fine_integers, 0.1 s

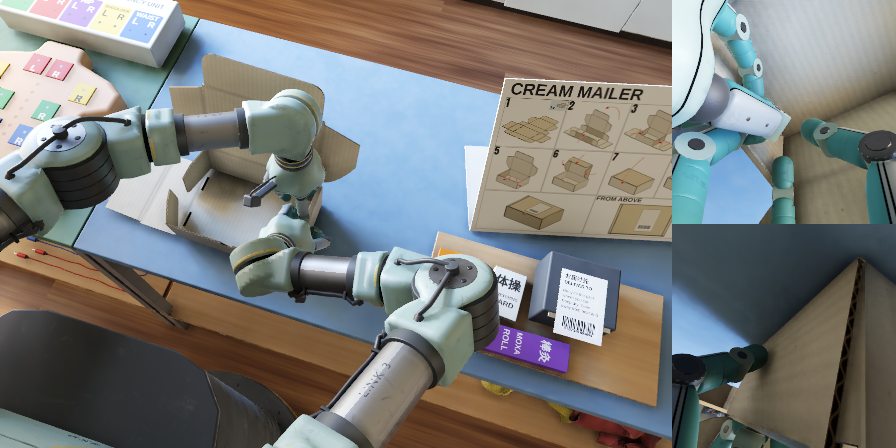R 512 -112 36, 62 1 -79, 0 100 1, 9, tips 0 -23 145, 5 4 141, -9 4 143. L 549 -99 78, 0 0 -100, 1 100 0, 29, tips 0 24 147, 19 -11 147, -19 -12 147. Base. Camera 166 -278 921, 39 11 -92, 29 -96 1
51234,-11159,3630,-10,24739,125,950,0,-2261,14458,456,389,14100,-892,366,14270,54866,-9878,7818,-99,-31406,-21,2928,0,2383,14679,1881,-1079,14651,-1885,-1211,14680,0,0,0

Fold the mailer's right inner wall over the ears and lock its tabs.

51123,-11100,3399,23,24616,92,4699,0,-3861,14558,2856,1689,14500,-3092,1666,14570,54668,-10155,7261,-29,-31345,-79,4434,0,2361,14702,2948,-1960,15020,-2551,-1889,14833,1,-19,-6
